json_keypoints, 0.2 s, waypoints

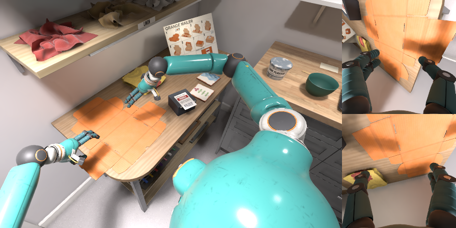R 590 -165 979, 44 10 -89, 4 99 13, 126, tips 0 -75 146, 12 74 147, -12 74 147. L 564 138 926, 23 -62 -75, -8 75 -65, 84, tips 0 52 145, 12 -49 146, -12 -49 146. Base. Camera 60 188 1582, 45 -47 -76, -71 -70 2
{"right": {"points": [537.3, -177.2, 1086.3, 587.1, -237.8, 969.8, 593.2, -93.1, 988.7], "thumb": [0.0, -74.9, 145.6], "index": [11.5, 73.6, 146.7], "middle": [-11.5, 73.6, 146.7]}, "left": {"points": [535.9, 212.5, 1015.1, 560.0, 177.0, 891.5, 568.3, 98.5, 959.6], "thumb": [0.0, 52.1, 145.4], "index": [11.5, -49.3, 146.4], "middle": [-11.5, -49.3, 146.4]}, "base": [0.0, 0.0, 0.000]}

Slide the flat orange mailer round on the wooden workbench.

{"right": {"points": [552.4, -178.2, 1064.5, 608.1, -237.4, 949.9, 614.4, -93.0, 971.5]}, "left": {"points": [552.0, 212.6, 1009.1, 576.7, 174.0, 888.3, 584.4, 101.9, 950.9], "thumb": [0.0, 47.0, 145.4], "index": [11.5, -45.7, 146.4], "middle": [-11.5, -45.7, 146.4]}}
